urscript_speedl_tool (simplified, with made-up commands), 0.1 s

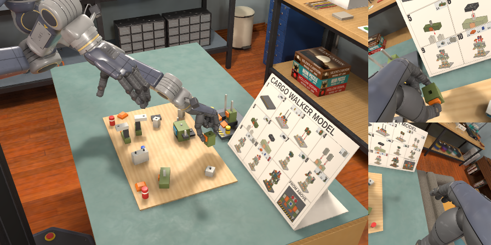R -150 503 809, 0 100 0, 97 0 -25, 96, tips 15 -12 123, 21 106 124, 4 106 125, -13 107 122, -28 104 102. L 79 835 1079, 13 97 -22, -85 0 -52, 19, tips 15 -23 124, 15 -69 125, 7 -44 68, -10 -40 61, -21 -39 54. Base. Camera 914, 0 59 81, 100 1 0

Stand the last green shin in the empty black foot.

right: speedl(in_tool([0.000, 0.000, 0.000, 0.00, 0.00, 0.00]), a=5)
right: rq_move(0)
right: set_thumb([0.000, 0.000, 0.000])
right: set_index([0.000, 0.000, 0.000])
right: set_middle([0.000, 0.000, 0.000])
right: set_ring([0.000, 0.000, 0.000])
right: set_little([0.000, 0.000, 0.000])
left: speedl(in_tool([-0.086, -0.141, -0.146, -0.03, -0.01, 0.15]), a=5)
left: rq_move(244)
left: set_thumb([0.000, 0.000, 0.000])
left: set_index([0.000, 0.000, 0.000])
left: set_middle([0.000, 0.000, 0.000])
left: set_ring([0.000, 0.000, 0.000])
left: set_little([0.000, 0.000, 0.000])
set_base([0.000, 0.000, 0.00])
